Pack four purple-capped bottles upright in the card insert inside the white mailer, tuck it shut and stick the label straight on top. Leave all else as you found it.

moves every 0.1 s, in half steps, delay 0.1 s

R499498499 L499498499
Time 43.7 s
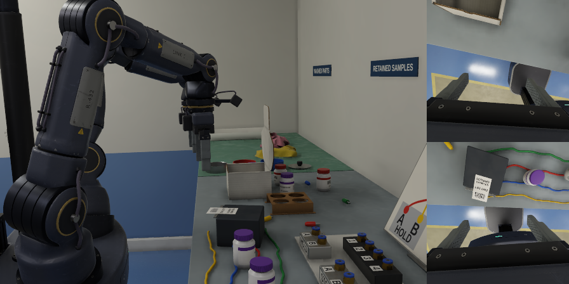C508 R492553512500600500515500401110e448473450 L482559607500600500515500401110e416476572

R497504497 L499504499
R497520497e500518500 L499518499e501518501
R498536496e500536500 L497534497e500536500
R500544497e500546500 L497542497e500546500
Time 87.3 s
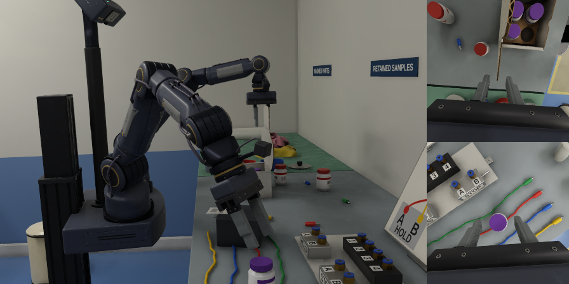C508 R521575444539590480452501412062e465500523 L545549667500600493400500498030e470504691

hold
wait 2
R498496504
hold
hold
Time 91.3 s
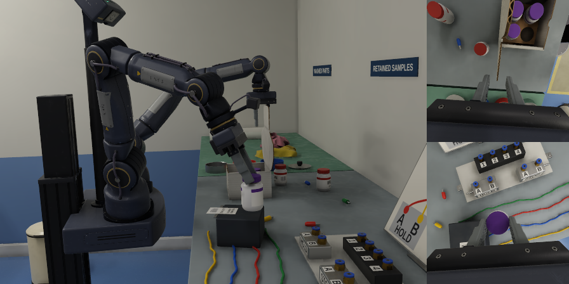C508 R521558497543590490478500403041e430484540 L545549667500600493400500498030e470504690

R496498619500480500500
R496498619502480500500
R498498619502482500500
R498498619500482500500
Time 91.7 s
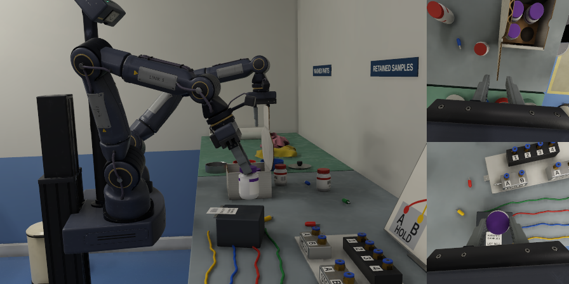C508 R521558521544590496491500400041e421485540 L545549667500600493400500498030e470504690

R498500617500482500500
R496498619502480500500
R496498621502480500500
R498498617500482500500
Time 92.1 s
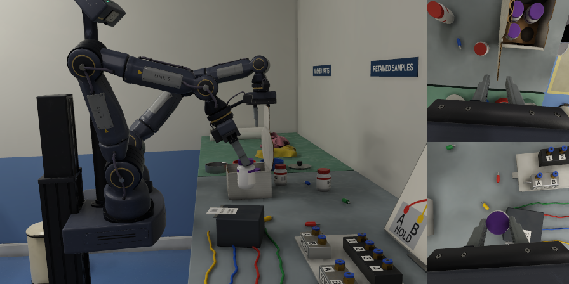C508 R521558546544590502505500400041e419485539 L545549667500600493400500498030e470504691

R498500619500482500500
R496500619500480500500
R496500619502480500500
R498498619502480500500
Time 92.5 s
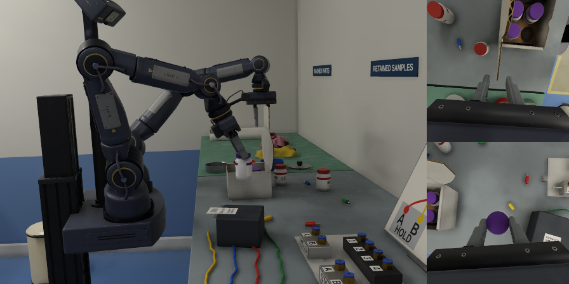C508 R521559570543590507518499402041e425485538 L545549667500600493400500498030e470504691

R498498617502482500500
R496498617500482500500
R496498619500480500500
R498498619500480500500
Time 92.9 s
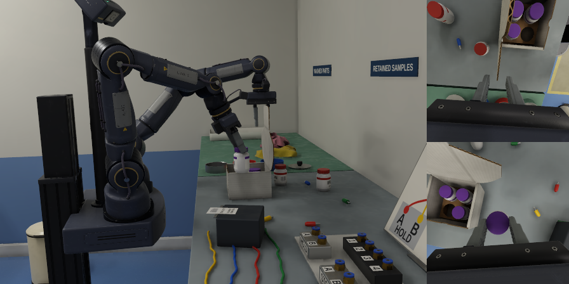C508 R521559591542590513529500404041e437484540 L545549667500600493400500498030e470504691

R498500617502482500500
R496500617502482500500
R496500617502482500500
R495500615500482500500
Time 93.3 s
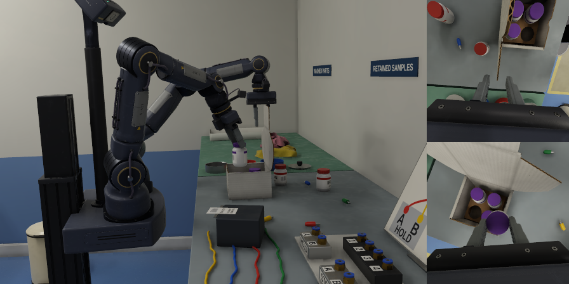C508 R520559619539590519543500410041e452485547 L545549667500600493400500498030e470504691

R497504593500486498500
R496506573
R496504539
hold
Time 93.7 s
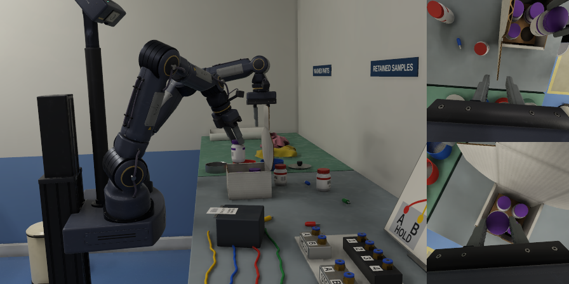C508 R520560639538590522551500414041e463486558 L545549668500600493400500498030e470504691

hold
hold
hold
R498500500500498500500
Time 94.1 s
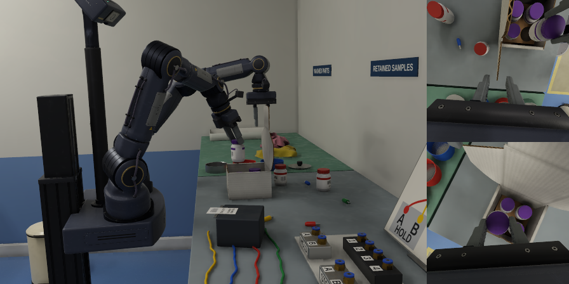C508 R520560641538590522551500414041e464486560 L545549668500600493400500498030e470504691

R498514498
R498542496
R500566496
R500582498
